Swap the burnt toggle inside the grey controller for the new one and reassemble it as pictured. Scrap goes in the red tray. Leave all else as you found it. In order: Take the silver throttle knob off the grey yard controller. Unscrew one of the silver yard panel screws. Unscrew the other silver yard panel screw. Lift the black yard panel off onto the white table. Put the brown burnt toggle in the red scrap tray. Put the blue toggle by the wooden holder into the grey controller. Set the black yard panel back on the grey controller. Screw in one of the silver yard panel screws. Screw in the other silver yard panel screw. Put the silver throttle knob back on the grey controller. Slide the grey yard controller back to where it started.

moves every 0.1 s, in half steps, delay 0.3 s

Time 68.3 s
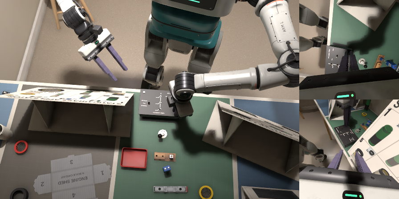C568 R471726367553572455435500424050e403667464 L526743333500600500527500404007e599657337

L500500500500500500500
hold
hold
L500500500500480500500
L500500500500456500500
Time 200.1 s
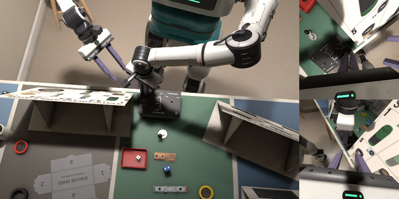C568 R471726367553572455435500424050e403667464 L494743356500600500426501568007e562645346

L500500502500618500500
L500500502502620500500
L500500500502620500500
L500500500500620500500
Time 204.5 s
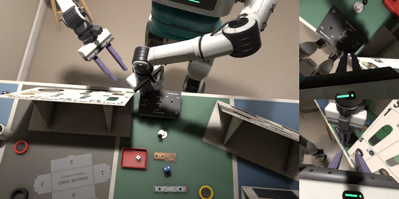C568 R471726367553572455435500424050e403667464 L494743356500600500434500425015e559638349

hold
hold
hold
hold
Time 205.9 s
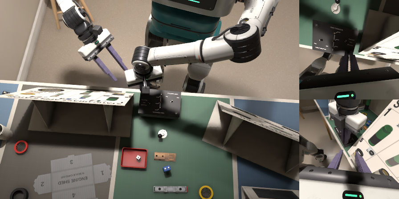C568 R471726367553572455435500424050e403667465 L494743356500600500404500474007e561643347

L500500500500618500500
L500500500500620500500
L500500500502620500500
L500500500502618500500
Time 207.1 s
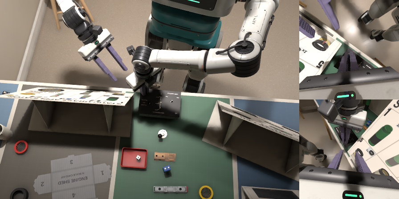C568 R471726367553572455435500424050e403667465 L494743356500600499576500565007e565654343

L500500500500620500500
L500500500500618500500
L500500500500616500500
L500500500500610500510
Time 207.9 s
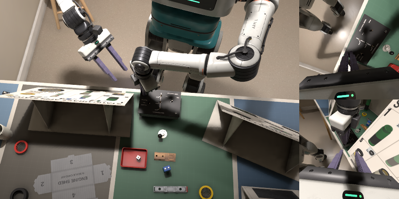C568 R471726367553572455435500424050e403667465 L494743356500600500539500408007e566658342

L500500500500428500500
L500500500500398500500
L500500500500386500500
L500500500500382500500
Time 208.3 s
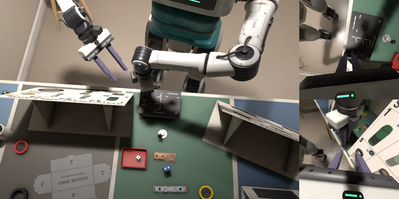C568 R471726367553572455435500424050e403667464 L494743356500600500528500404015e565658342

L500500500500382500500e495486503
L500500500500382500500
L500498500500380500500
L500500500500380500500
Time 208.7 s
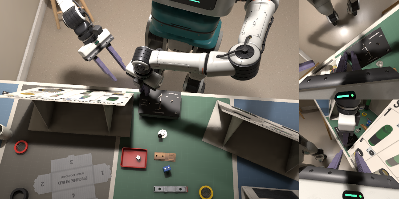C568 R471726367553572455435500424050e403667464 L494743356500600500589500455015e565657342

L500500500500380500500
L500500500500382502500
L500500500500382500500e499480504
L500500500500380500500
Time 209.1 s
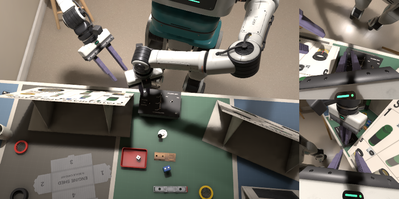C568 R471726367553572455435500424050e403667464 L494743356500600500591500542015e565654343

L498500500500380500500
L500500502500382500500
L500500500500382500500
L500500500500380500500
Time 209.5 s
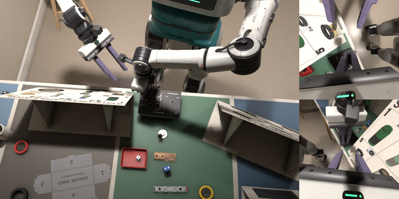C568 R471726367553572455435500424050e403667464 L494743356500600500524500597015e564651344

L500498500500380500500
L500500500500382500500
L500500500500382500500e490478511
L500500500500380500500
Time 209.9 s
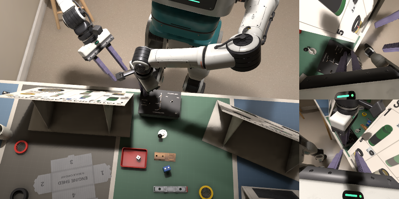C568 R471726367553572455435500424050e403667464 L494743356500600500439500579015e563648345

L500500500500380500500
L502500500500382500500
L500498500500384500500
L500500500500390498484
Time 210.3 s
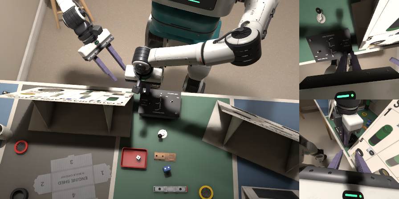C568 R471726367553572455435500424050e403667464 L494743356500600500401500513015e561643347

L500500500500414498500
L500500500500444500500
L500500500500472500500
hold
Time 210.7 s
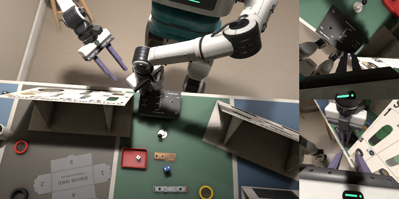C568 R471726367553572455435500424050e403667464 L494743356500600500434500425015e559639349

hold
hold
hold
L500500500500520500500
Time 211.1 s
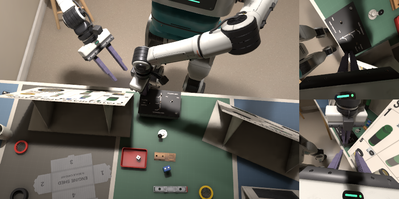C568 R471726367553572455435500424050e403667464 L494743356500600500457500410007e558637350

L500500500500544500500
L500500500500574500500
L500500500500598500500
L500500500500612500500
L500500500502618500500
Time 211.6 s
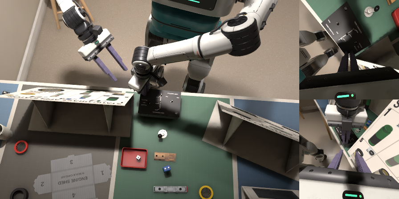C568 R471726367553572455435500424050e403667465 L494743356501600500443500418007e559638350

L500500500502618500500e510518489
L500500500500618500500
L500500500500620502500
L500500500500620500500
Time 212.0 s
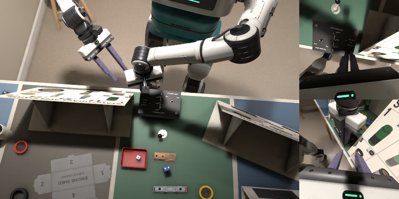C568 R471726367553572455435500424050e403667465 L494743356500600500401500485007e561643347

L500500500500618500500
L500500500500618500500
L500500500502620500500
L500500500502620500500
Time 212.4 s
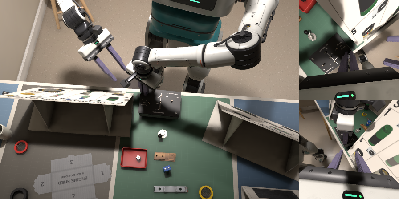C568 R471726367553572455435500424050e403667465 L494743356500600500427500568007e562647345

L500500500500618500500e505508497
L500500500500618500500
L500500500500620500500
L500500500500620500500
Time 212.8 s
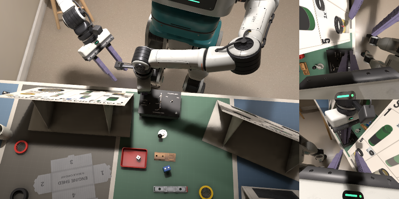C568 R471726367553572455435500424050e403667465 L494743356500600500507500600007e564651343

L500500500500618500500
L500500500500618500500
L500500500500620500500
L500500500500620500500e498506500
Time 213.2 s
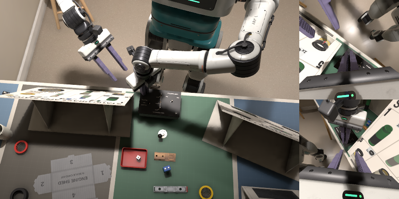C568 R471726367553572455435500424050e403667465 L494743356500600500583500556007e565654343

L500500500500618500500
L500500500500618500500
L500500500500618500500
L500500500500610500510
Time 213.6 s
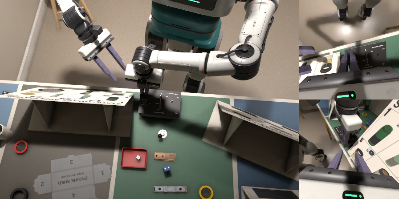C568 R471726367553572455435500424050e403667465 L494743356500600500598500481007e565656342

L500500500500586500508
L500500500500554500500
L500500500500510500500
L500500500500468500500
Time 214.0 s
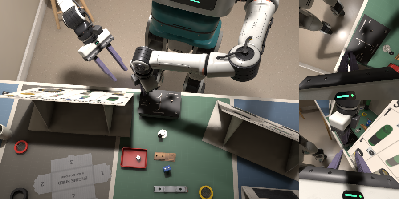C568 R471726367553572455435500424050e403667464 L494743356500600500539500408007e566658342

L500500500500428500500e498490502
L500500500500400500500
L500500500500386500500
L500500500500382500500
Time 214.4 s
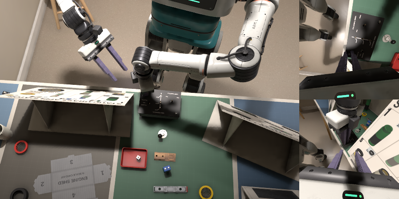C568 R471726367553572455435500424050e403667464 L494743356500600500528500404015e566659342

L500500500500380500500
L500500500500380500500e495486503
L500500500500382500500
L500500500500382500500
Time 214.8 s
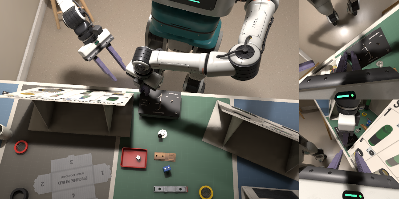C568 R471726367553572455435500424050e403667464 L494743356500600500589500454015e565657342

L500500500500380500500
L500500500500380500500
L500500500500380500500
L500500500500382500500e499480504
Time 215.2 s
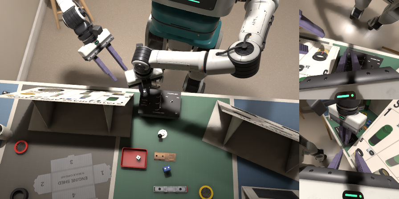C568 R471726367553572455435500424050e403667464 L494744356500600500591500541015e565654343

L500500500500382502500
L500500502500380500500
L500500502500380500500
L500500500500382500500
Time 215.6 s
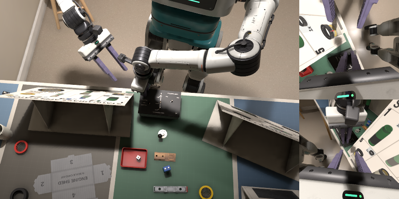C568 R471726367553572455435500424050e403667464 L494744356500600500535500594015e564652343

L500498498500382500500
L500498500500380500500
L500500500500380500500e490476511
L500500500500382500500
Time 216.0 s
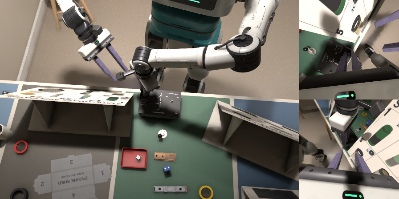C568 R471726367553572455435500424050e403667464 L494744356500600500439500579015e563648344

L500500500500382500500
L500500500500382500500
L500500500500384500500
L500500500500390498484
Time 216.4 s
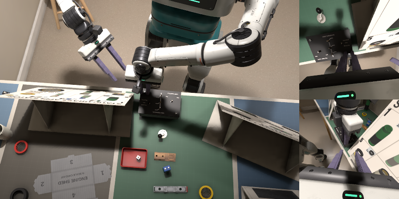C568 R471726367553572455435500424050e403667464 L494743356500600500400500502015e561644346

L500500500500414500500
L500500500500442500500
L500500500500472500500
L500500500500492500500
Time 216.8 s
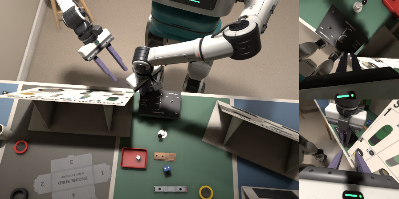C568 R471726367553572455435500424050e403667464 L494743356500600500434500425015e559639349

hold
hold
hold
hold
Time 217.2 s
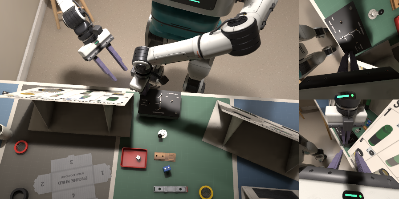C568 R471726367553572455435500424050e403667464 L494743356500600500457500410008e558638350

L500500500500520500500
L500500500500544500500
L500500500500574500500
L500500500500598500500
L500500500500612500500
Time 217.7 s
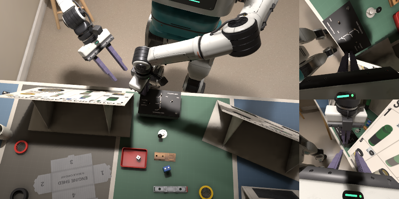C568 R471726367553572455435500424050e403667464 L494743356500600500451500413007e559638350

L500500500500618500500
L500500500500618500500
L500500500500618500500
L500500500500620500500e507514493
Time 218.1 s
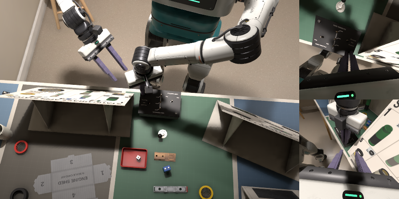C568 R471726367553572455435500424050e403667464 L494744356500600500403500474007e561642347

L500500500500620500500
L500500500500618500500
L500500500500618500500
L500500500500620500500
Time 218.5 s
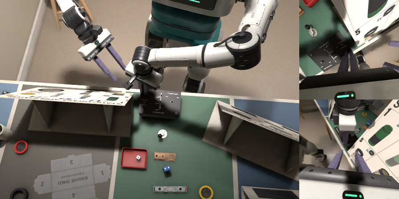C568 R471726367553572455435500424050e403667464 L494744356500600500420500559007e562647345

L500500500502620500500
L500500500502618500500
L500500500500618500500
L500500500500620500500e502506498
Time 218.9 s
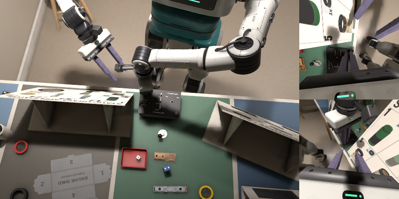C568 R471726367553572455435500424050e403667464 L494744356500600499485501599007e564650344

L500500500500620500500
L500500500500618500500
L500500500500618500500
L500500500500620500500
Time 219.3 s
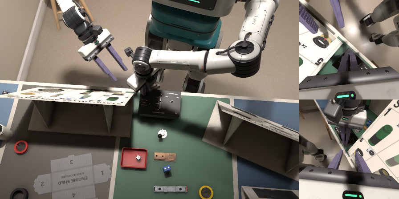C568 R471726367553572455435500424050e403667464 L494744356500600500568500573007e565653343

L500500500500620500500
L500500500500618500500
L500500500500618500500
L500500500500618500500e500502500
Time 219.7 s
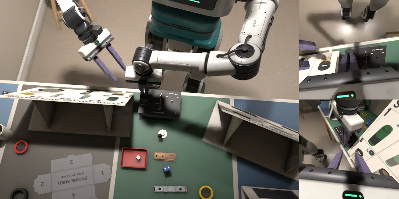C568 R471726367553572455435500424050e403667464 L494744356500600500598500481007e565656342

L500500500500610500510
L500500500498586500508
L500500500498554500500
L500500500500510500500
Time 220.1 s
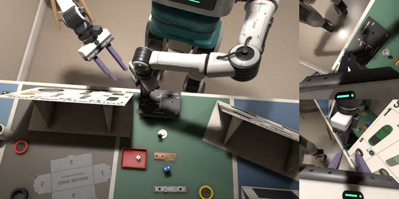C568 R471726367553572455435500424050e403667464 L494744356500600501548501412007e566658342

L500500500500468500500
L500500500500428500500
L500500500500400500500
L500500500500386500500
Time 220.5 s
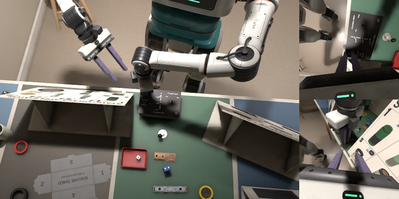C568 R471726367553572455435500424050e403667464 L494744356500600500523500403015e566658342

L500500500500382500500e500484502
L500500500500380500500
L500500500500380500500
L500500500500380500500
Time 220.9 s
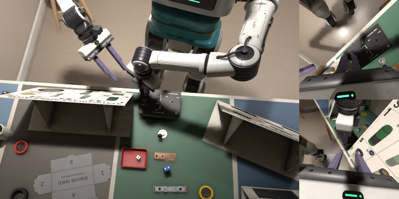C568 R471726367553572455435500424050e403667465 L494744356500600500577500436015e565658342

L500500500500382500500
L500500500500382500500
L500500500500380502500
L500500500500380502500e497482504
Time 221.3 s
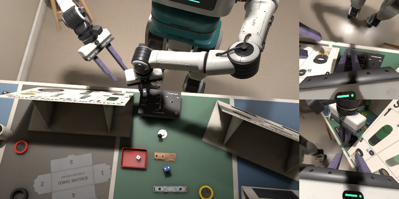C568 R471726367553572455435500424050e403667465 L494744356500600500595500531015e565655342

L500500500500382500500
L498500502500382500500
L500500500500380500500
L500500500500380500500
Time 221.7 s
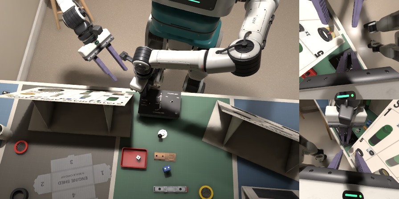C568 R471726367553572455435500424050e403667464 L494744356500600500535500594015e564652343

L500500500500382500500
L500500500500382500500e495480507
L500500498500380500500
L500500500500380500500
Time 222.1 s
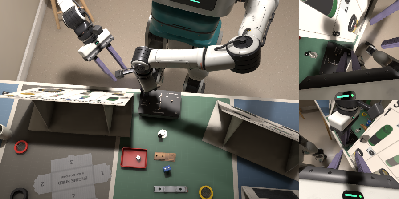C568 R471726367553572455435500424050e403667464 L494744356500600500448500586015e563650344

L500500500500382500500
L500500500500382500500
L500500500500382500500
L502500500500382500500
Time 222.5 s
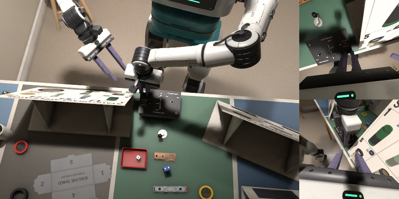C568 R471726367553572455435500424050e403667464 L494744356500600500401500513015e562646346

L500500502500390500494e487472516
L500500502500416500500
L500500500500444500494
L500500500500470500500
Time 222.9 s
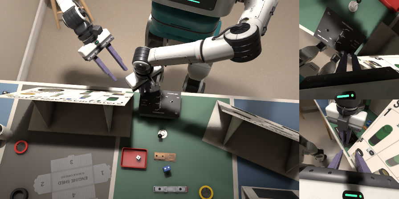C568 R471726367553572455435500424050e403667465 L494744356500600500427500431015e560641348

L500500498500490500497
L500500500
hold
hold
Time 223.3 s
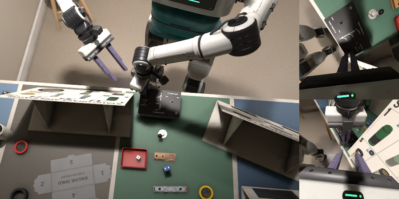C568 R471726367553572455435500424050e403667465 L494744356500600500457500410008e559638350

L500500500500520500497
L500500500500544500500
L500500500500574500500
L500500500500600500500
L500500500500614500500
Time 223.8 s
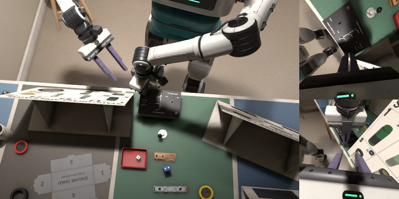C568 R471726367553572455435500424050e403667464 L494744356500600500452500413008e559638350

L500500500500618500500
L500500500500618500500
L500500500500618500500
L500500500500618500500
